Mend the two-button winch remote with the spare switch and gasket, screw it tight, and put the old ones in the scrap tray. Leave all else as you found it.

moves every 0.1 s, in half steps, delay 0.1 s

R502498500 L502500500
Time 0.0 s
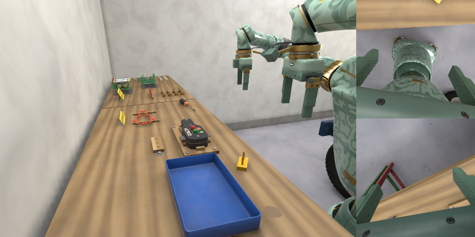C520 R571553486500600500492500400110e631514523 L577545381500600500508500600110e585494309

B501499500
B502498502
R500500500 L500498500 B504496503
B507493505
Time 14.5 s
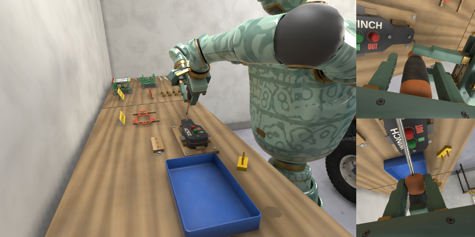C520 R509552435514571430598500519027e519512543 L511547435487575565486433573056e549500334

L500498500500500500460
L500498500500500500460
L502500500500500500461
hold
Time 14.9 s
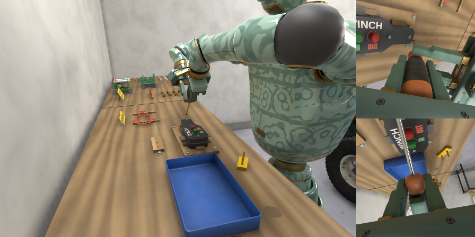C520 R509552435514571431598500519027e519512543 L511547435487575565486433573029e549500334

hold
hold
R500498500500500500523
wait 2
L500498500
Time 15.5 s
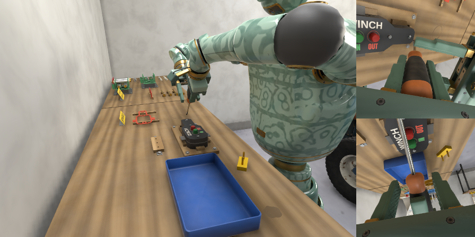C520 R508552435514571431598500519050e519512543 L511547435487575565486433573029e549500334

R501494506
R498482518
R496470530
R495462536
R495464534500498500500
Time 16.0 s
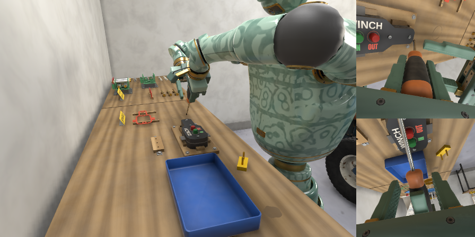C520 R508548440514571430598500519050e522511547 L510547435487575565486433573029e549500334

R494470527
R496482518
R498492508
hold
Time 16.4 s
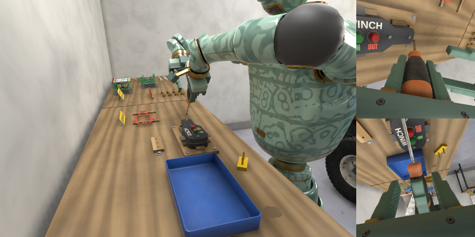C520 R507542445514571431598500520050e524510550 L510547435487575565486433573029e549500334

hold
R501502527504500501500
R499508557509500504500e529496530 L502498500499504506500
R496514579519500506500e534488533 L504496503492532529500
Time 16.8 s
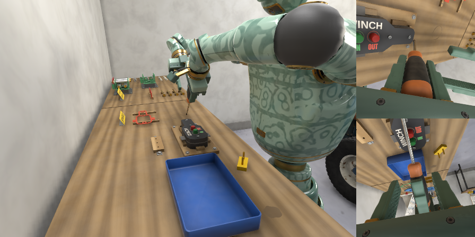C520 R506543448514572432598500519050e527509553 L510547435487575565486433573029e549500334

R495520587531500506500e530486531 L503492505483564552500
R495524583537500508500e523482519 L501492506479580563500
R493524576539500508500 L500490510477584563500
R495522573539498508500 L503488515473586562500
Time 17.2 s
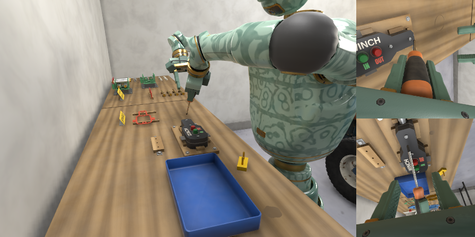C520 R505547466510585449598500519050e533506558 L510546436488577562544448573029e546503336

R495524573539500508500 L503488517470586559500
R493524572539500508500 L500486520468588555500
R493524572539500508500 L498486522467592550500
R494526580539498508500 L498488522466594546500
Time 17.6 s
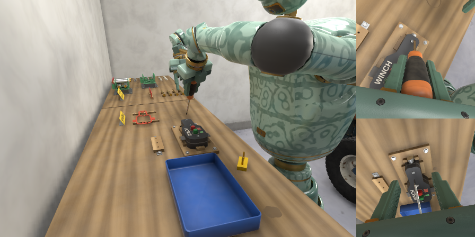C520 R504552481505596474598500520050e535504559 L511543440490585551594491533029e540503345

R494526589537498510500 L498490522467596542500
R494526589529500508500 L497490524468598538500
R496522579520500504500 L497490526467600534500
R498512549512500502500 L495492525468602528500
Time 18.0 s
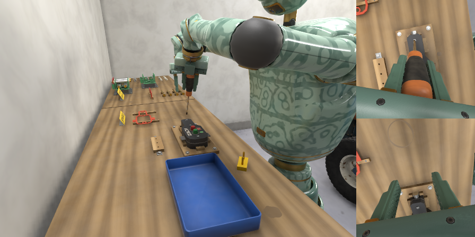C520 R503558499500600497598501520050e540506564 L510541445494594535590520462029e535501359

R500504518 L493494525470604525500
R500500502502500500500 L494496521474604519500
L494498521474606515500
L494500521477606512500
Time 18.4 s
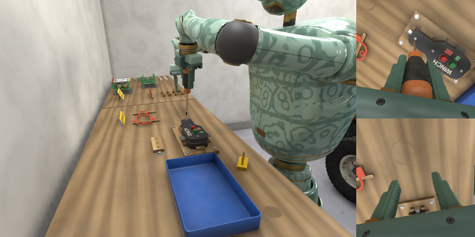C520 R503559503500600500598500520050e541506564 L508541450497599517534517408029e532502375

L494500521480606508500
L494500517483608505500
L495502513487608503500
L496502509491608502500
